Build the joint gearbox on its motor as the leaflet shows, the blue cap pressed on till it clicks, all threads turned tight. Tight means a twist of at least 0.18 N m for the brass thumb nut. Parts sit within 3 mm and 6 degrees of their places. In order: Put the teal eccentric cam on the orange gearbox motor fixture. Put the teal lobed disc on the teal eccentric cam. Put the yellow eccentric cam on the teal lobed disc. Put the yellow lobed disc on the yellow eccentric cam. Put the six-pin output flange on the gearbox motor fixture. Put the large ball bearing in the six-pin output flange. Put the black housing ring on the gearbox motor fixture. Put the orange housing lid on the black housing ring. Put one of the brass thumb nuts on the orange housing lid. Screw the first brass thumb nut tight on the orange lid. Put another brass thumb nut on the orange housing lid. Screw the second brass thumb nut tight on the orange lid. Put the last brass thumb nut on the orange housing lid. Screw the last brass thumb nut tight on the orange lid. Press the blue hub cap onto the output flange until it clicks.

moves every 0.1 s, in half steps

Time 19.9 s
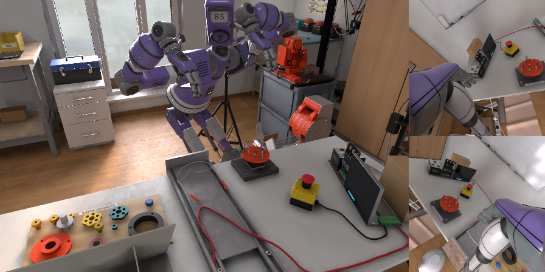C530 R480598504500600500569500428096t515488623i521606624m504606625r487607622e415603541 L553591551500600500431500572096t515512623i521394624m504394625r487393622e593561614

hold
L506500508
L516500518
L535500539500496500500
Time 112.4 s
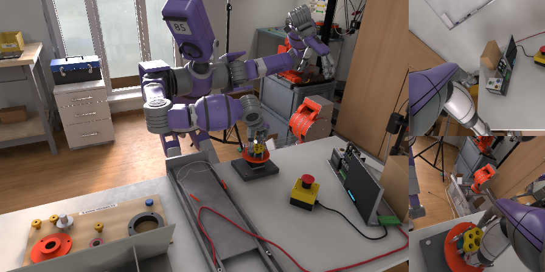C530 R542649483502600496555502584033t515513625i515578625m506545563r490543556e458604459 L602591527500600500431500573096t515512623i521394624m504394625r487393622e607595593

hold
hold
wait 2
R498502501
hold
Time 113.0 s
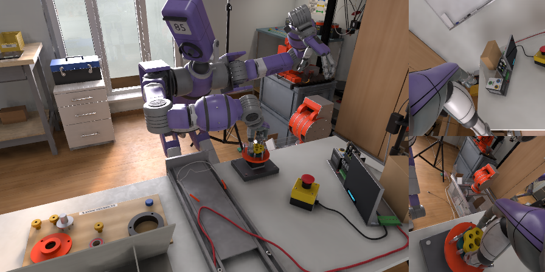C530 R542649483502600496555502584033t515513625i515578625m506545563r490543556e458604459 L602591527500600500431500573096t515512623i521394624m504394625r487393622e607595593

R498500501
hold
R500500500
hold
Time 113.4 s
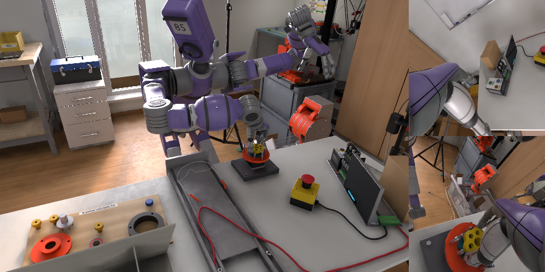C530 R542649483502600496555502584033t515513625i515578625m506545563r490543556e458604459 L602591527500600500431500573096t515512623i521394624m504394625r487393622e607595593

hold
hold
R500502500t500513498r500501500
hold
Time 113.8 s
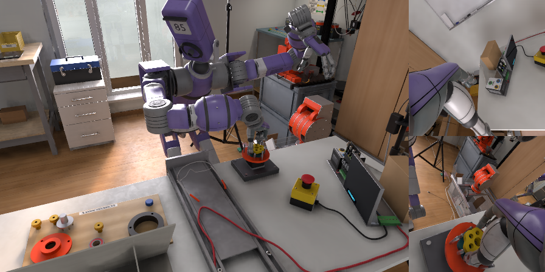C530 R542649483502600496555502584033t515513624i515578625m506545563r490543556e458604459 L602591527500600500431500573096t515512623i521394624m504394625r487393622e607595593

R500504500
hold
R500504500
hold
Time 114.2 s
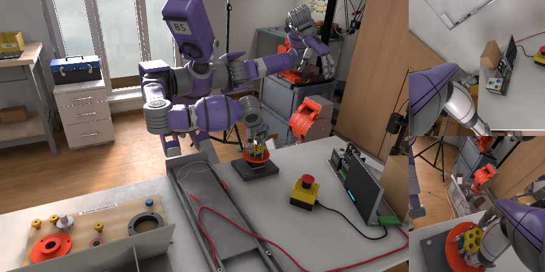C530 R542650483502600496555502584033t515513624i515578625m506545563r490544556e458604459 L602591527500600500431500573096t515512623i521394624m504394625r487393622e607595593

R500502500
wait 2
Rt500508499i501492499
Rt500502500i500498500
Rt500499500i500501500
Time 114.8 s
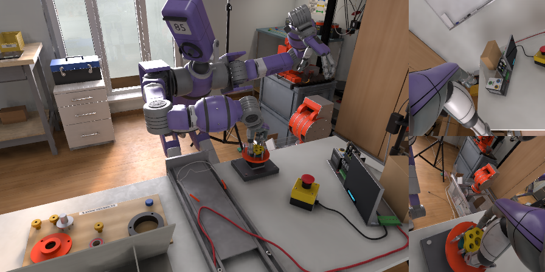C530 R542650483502600496555502584034t515513624i515578625m506545563r490544556e458604459 L602591527500600500431500573096t515512623i521394624m504394625r487393622e607595593

Rt500499500i500501500
Rt500498500i500502500
Rt500498500i500502500
Rt500496500i500504500
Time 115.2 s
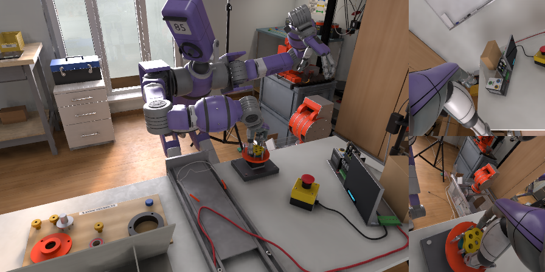C530 R542650483502600496555502584037t515510624i515581625m506545563r490544556e458604459 L602591527500600500431500573096t515512623i521394624m504394625r487393622e607595593

Rt500498500m500499503r500499503
Rm500500506r500498506
Rt500501500m500500506r500497507
Rm500500506r500498506
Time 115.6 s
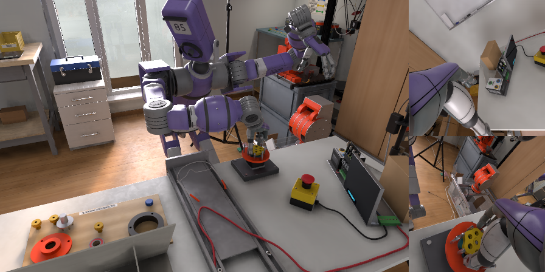C530 R542650483502600496555502584040t515509624i515584625m506544568r490541561e458604459 L602591527500600500431500573096t515512623i521394624m504394625r487393622e607595593

Rm500499505r500499504
hold
Rm500500502
Rm500500501r500500501
R500496500
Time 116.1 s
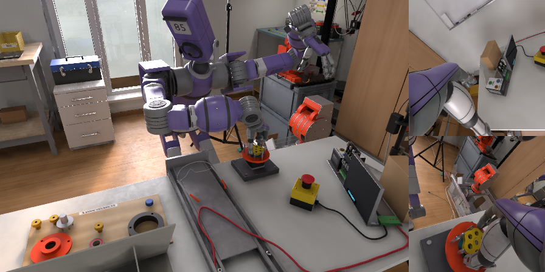C530 R542650483502600496555502584039t515509624i515584625m506543574r490540565e458604459 L602591527500600500431500573096t515512623i521394624m504394625r487393622e607595593

R500480500
R493460498t500504500i500496500
R472438486500502500500t500509500i500490500
R444434473500510500500t500512500i500488500e442468494
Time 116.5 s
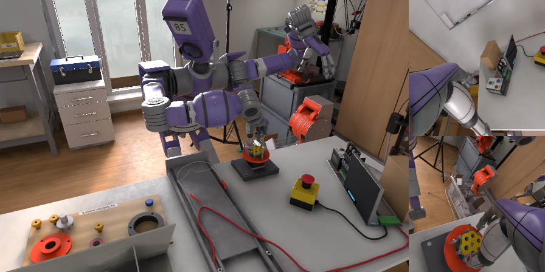C530 R540642482502600496555502583034t515513624i515580625m506543574r490540566e456601459 L602591527500600500431500573096t515512623i521394624m504394625r487393622e607595593

R411456457501522502500t500511500i500490500e400476494
R387480446501536502500t500504500i500495500e369488500
R378496443501546502500t500502500i500497500e353498513
R379498445503552500500t500498500i500499500e354504527
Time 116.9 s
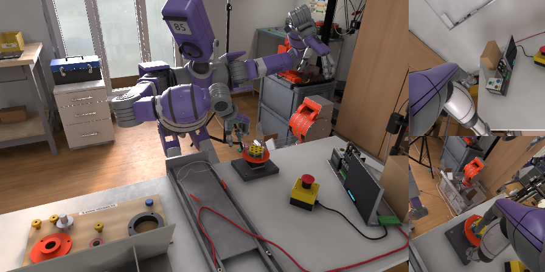C530 R519636472501600496573502568020t515522624i515571625m506543574r490540566e430598460 L602591526500600500431500573096t515512623i521394624m504394625r487393622e607595593

R380500443503556500500t501504499i501494499r500500499e358502542
R377500439500562500500t500502500i500499500r500500501e357504557
R376500441500566500500t500503500i500497500r500500499e369504569
R379500442501568502500t500498501i500502501r500500501
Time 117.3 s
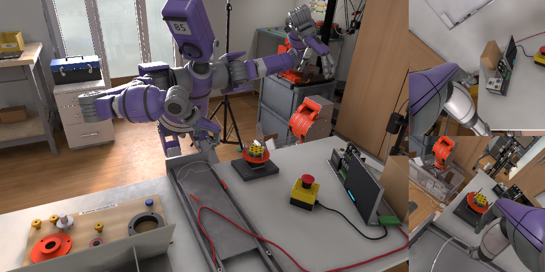C530 R493636460500600496595501530017t515524624i515568625m506543574r490540566e401599471 L602591527500600500431500573096t515512623i521394624m504394625r487393622e607595593

R382498442503570500500t500500501
R380500443503572500500i500502500
R376500441500576500500t500501500
R376500441500576500500
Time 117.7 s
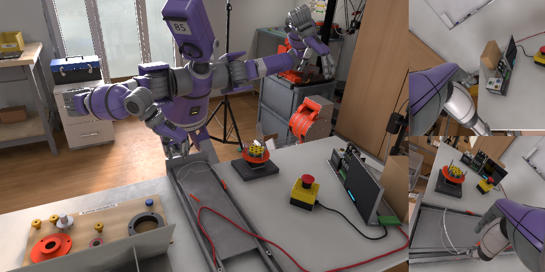C530 R468636448499600498598501479018t515524625i516570626m506543574r490540567e382602488 L602591527500600500431500573096t515512623i521394624m504394625r487393622e607595593

R378500440500576500500
R379500442500574500500
R378500440500574500500
R378500440500572500500
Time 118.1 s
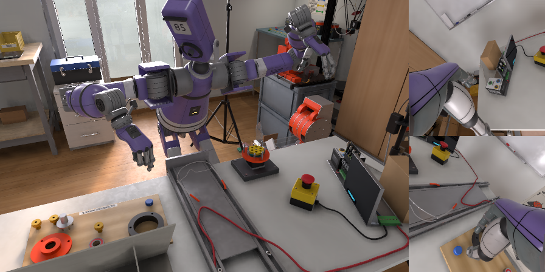C530 R442636436499600499573500431018t515524625i515570625m506543574r490540567e373604503 L602591527500600500431500573096t515512623i521394624m504394625r487393622e607595593

R378500440500568500500e484508532
R379498442500564500500e490508520
R378498440500562500500e493504511
R381500441498556501500e496500505
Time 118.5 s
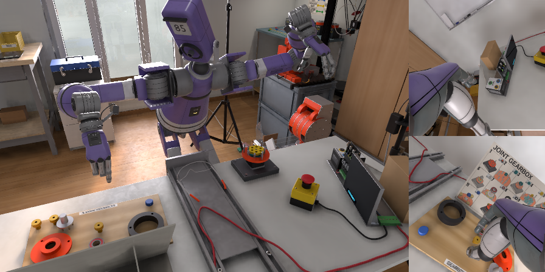C530 R417636424500600501533500406018t515524625i515570625m506543574r490540567e371606508 L602591527500600500431500573096t515512623i521394624m504394625r487393622e607595593

R378506440498552501500e501498494
R386518444498542501500e502500493
R401542450498532501500e504500492
R428564462500518503500e501502494
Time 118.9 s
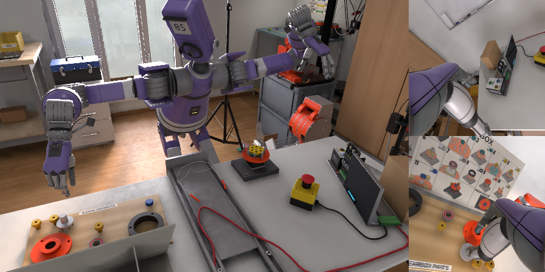C530 R393640413501600500502500400018t515524625i515570625m506543574r490540567e371606508 L602591527500600500431500573096t515512623i521394624m504394625r487393622e607595593

R457572477500508503500e502502496
R483566488e502502499
R495548494e500502500
R500528497e500502500
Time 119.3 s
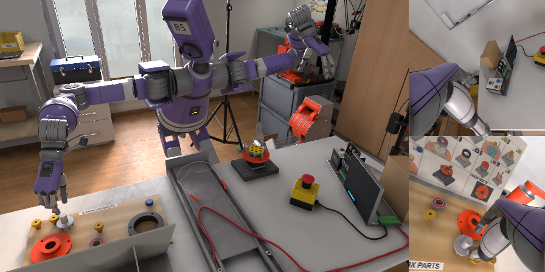C530 R387653410500600500498500400018t515524625i515570625m506543574r490540567e371606507 L602591527500600500431500573096t515512623i521394624m504394625r487393622e607595593

R502512499e500502500
hold
hold
hold
R501506494
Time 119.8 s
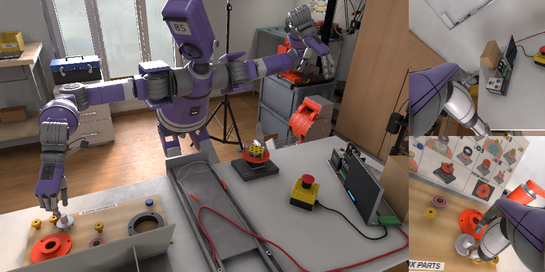C530 R387654410499600500499500400018t515524625i515570625m506543574r490540567e371606507 L602591527500600500431500573096t515512623i521394624m504394625r487393622e607595593

R500514490
R500518490
R499518496
R500520500
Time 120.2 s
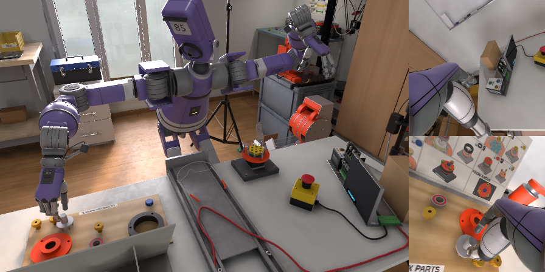C530 R387657408499600500499500400018t515524625i515570625m506543574r490540567e372606506 L602591527500600500431500573096t515512623i521394624m504394625r487393622e607595593

R498518501
R500516500499500498500
R500514500
R500510500
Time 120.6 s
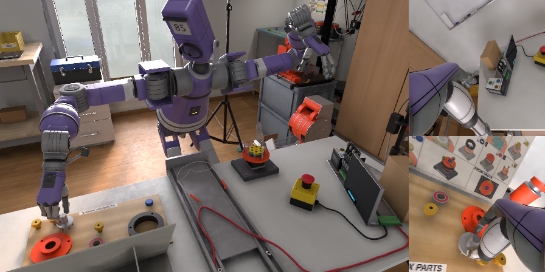C530 R387661408500600500499500400018t515524625i515570625m506543574r490540567e372606506 L602591527500600500431500573096t515512623i521394624m504394625r487393622e607595593

hold
R500502500
Rt500504500i500497500
Rt500506500i500495500
Rt500506500
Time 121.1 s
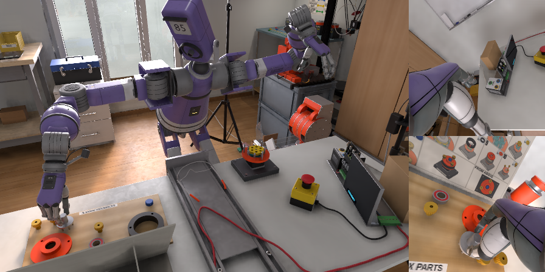C530 R387662408500600500499500400014t515527625i516568626m506543574r490540567e372607506 L602591527500600500431500573096t515512623i521394624m504394625r487393622e607595593

Rt500506500i500495500
Rt500505500i500495500
Rt500505500i500495500
Rt500502499i500498499
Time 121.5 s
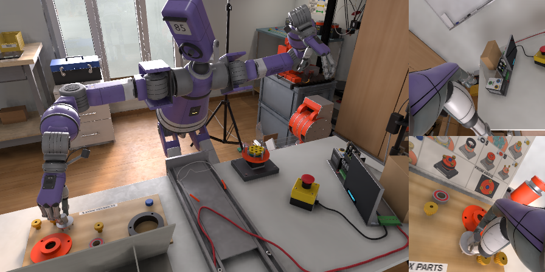C530 R387662408500600500499500400007t515531625i515563626m506543574r490540567e372607506 L602591527500600500431500573096t515512623i521394624m504394625r487393622e607595593

Rt500506498i500495498r500500499
Rt501511496i501491497m500500497r500500497
Rt501513496i502488497
Rm500500497r500500497
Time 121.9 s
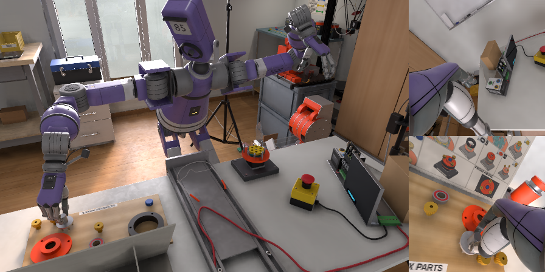C530 R387662408500600500499500400005t515533624i515563625m507543572r490540564e372607506 L602591527500600500431500573096t515512623i521394624m504394625r487393622e607595593

Rt501511497m500500497r500500497
Rm500500497r500500497
Rm500500497r500500497
hold
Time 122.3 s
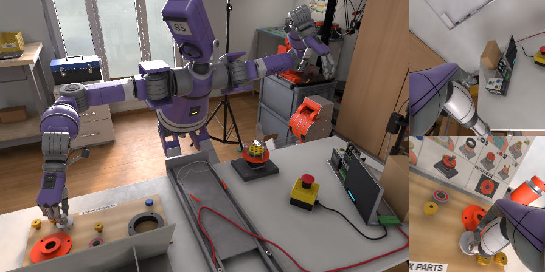C530 R387662408500600500499500400005t515533624i516562626m507544568r490540561e372607506 L602591527500600500431500573096t515512623i521394624m504394625r487393622e607595593

R500496500m500500497r500501497
R500484500
R500464500
R501430502m500500497r500501498
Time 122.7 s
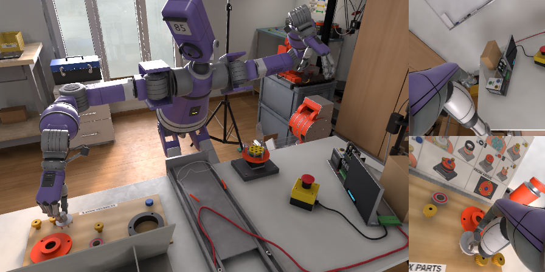C530 R387658408500600500499500400005t515533624i516562626m507544566r490541558e372606506 L602591527500600500431500573096t515512623i521394624m504394625r487393622e607595593

R508398504
R523380510
R543384520501496502500m500501499r500501499
R573412535501492502500
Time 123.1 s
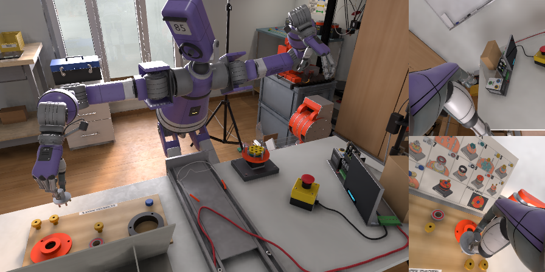C530 R391636410500600499499499400005t515533624i516562626m507544563r490542556e372605505 L602591527500600500431500572096t515512623i521394624m504394625r487393622e607595593

R597444547502486499500
R614472553502482499500
R621490555500480500500
R622500557500478500500
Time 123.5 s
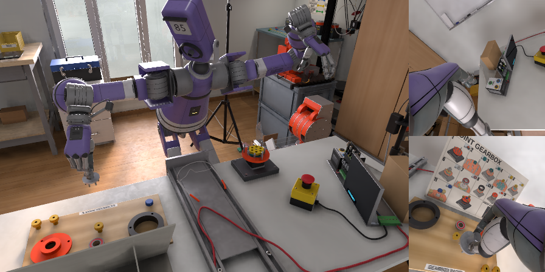C530 R413628421500600499510499401006t515533624i516562626m507545563r490543556e372604505 L602591527500600500431500572096t515512623i521394624m504394625r487393622e607595593

R624502559502474499500
R621502558502474499500
R622502557502472499500
R622502557502470499500
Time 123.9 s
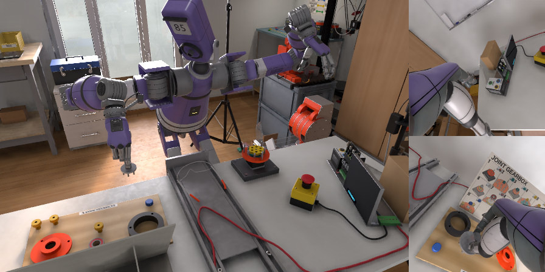C530 R438628432500600499528499404006t515533624i516562626m507545563r490543556e374603500 L602591527500600500431500572096t515512623i521394624m504394625r487393622e607595593

R622502557502470499500e531486448 Le499500498
R622500557502470499500e537478443 Le500500497
R622498557500470500500e548478438
R621502558502470499500e557480433 Le498500504
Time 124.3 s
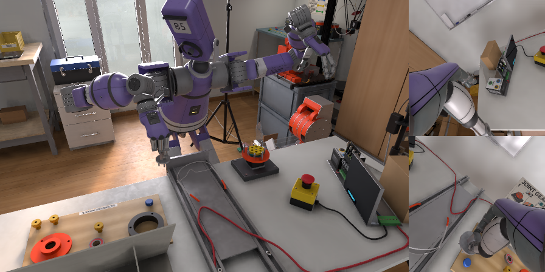C530 R463628444500600499548499412006t515533624i516562626m507545563r490543556e382600489 L602591527500600500431500572096t515512623i521394624m504394625r487393622e608595593

R621500558502470499500e567478430
R620498557502470499500e577476430
R617500556500472500500e589478431
R620500557499472498500e595476437
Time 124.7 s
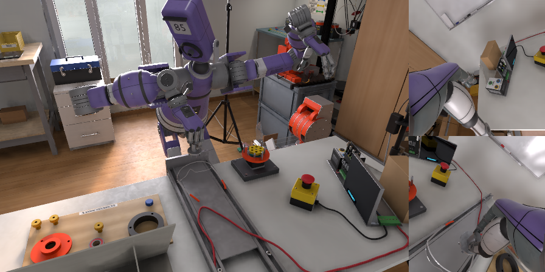C530 R488628456500600500565500424006t515533624i516562626m507545563r490543556e398595474 L602591527500600500431500573096t515512623i521394624m504394625r487393622e607595593

R620500557500472497500e606478444
R620500557502474499500e610478450
R621500558502476499500e622478459
R618498555499480498500e626480471
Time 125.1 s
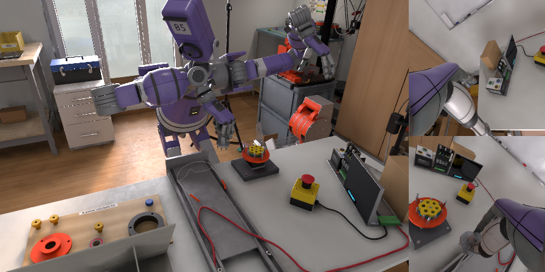C530 R513629468500600500578500438006t515533624i516562626m507545563r490543556e421590463 L602591527500600500431500572096t515512623i521394624m504394625r487393622e607595593

R618500555499480498500e624482480
R610508551499484498500
R600514547500488497500
R573530535
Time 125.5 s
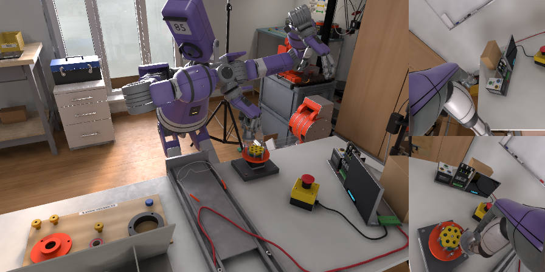C530 R537630479500600500585500447006t515533624i516562626m507545563r490543556e447588460 L602591527500600500431500572096t515512623i521394624m504394625r487393622e607595593

R544540521
R522538508
R507526502500498500500
R500512500
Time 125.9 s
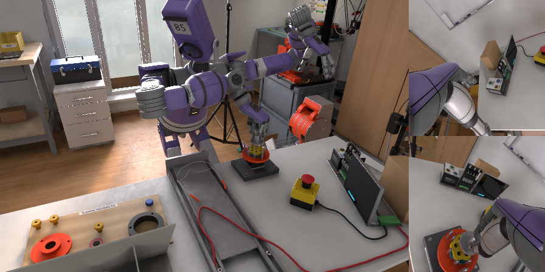C530 R543637482500600500586500448006t515533624i516562626m507545563r490543556e454592460 L602591527500600500431500573096t515512623i521394624m504394625r487393622e607595593

R497504500500500500500
hold
hold
R500502500499500498500
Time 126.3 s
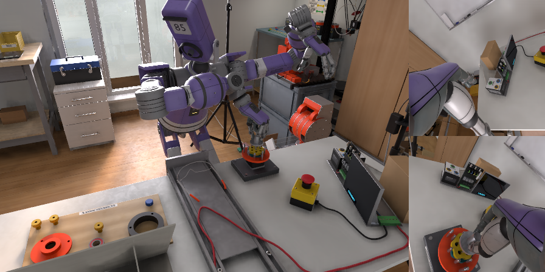C530 R543638482500600500586500448006t515533624i516562626m507545563r490543556e453592460 L602591527500600500431500573096t515512623i521394624m504394625r487393622e607595593

R500506500498498497500
R499510498495496494500
R497510500494494492500
R498510501
